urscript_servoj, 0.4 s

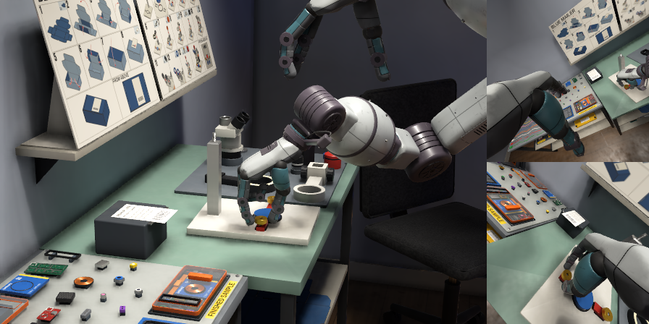R joints 73 8 -52 98 16 -89 41, 742 147 51, 1 0 -100, 97 25 1, 15, tips 16 33 153, 29 82 156, 8 55 88. L joints 95 87 -35 123 85 -86 35, 567 445 426, 0 0 -100, -100 0 0, 119, tips 22 14 152, 30 -130 154, 6 -130 154. Torso joints 411. Base. Camera 436 1715 662, 21 -93 -30, -98 -22 1
servoj([1.2678, 0.1421, -0.9061, 1.7170, 0.2730, -1.5563, 0.7189]) # right
rq_move(223) # right
set_thumb([0.016, 0.033, 0.153]) # right
set_index([0.029, 0.082, 0.156]) # right
set_middle([0.008, 0.055, 0.088]) # right
servoj([1.6610, 1.5260, -0.6029, 2.1522, 1.4850, -1.5075, 0.6078]) # left
rq_move(0) # left
set_thumb([0.022, 0.014, 0.152]) # left
set_index([0.030, -0.130, 0.154]) # left
set_middle([0.006, -0.130, 0.154]) # left
set_torso([0.411])
set_base([0.000, 0.000, 0.0000])

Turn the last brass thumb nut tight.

rq_move(255) # right
set_thumb([0.006, 0.047, 0.153]) # right
set_index([0.038, 0.069, 0.154]) # right
